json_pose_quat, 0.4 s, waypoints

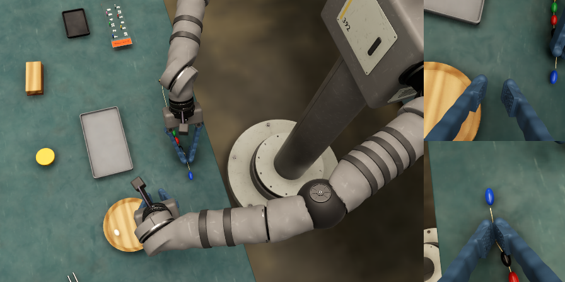R 552 70 17, 5 53 -84, 100 -10 0, 0. L 669 163 49, -12 -53 -84, -99 1 14, 20. Camera 752 478 1203, -22 -34 -92, -94 33 10
{"right": {"position": [0.552, 0.070, 0.017], "rotation": [0.188, -0.712, -0.644, -0.208], "gripper": 0.000}, "left": {"position": [0.669, 0.163, 0.049], "rotation": [0.243, 0.686, -0.670, 0.146], "gripper": 0.020}}

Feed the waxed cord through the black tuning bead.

{"right": {"position": [0.553, 0.072, 0.019], "rotation": [0.156, -0.720, -0.653, -0.174]}, "left": {"position": [0.669, 0.164, 0.049]}}
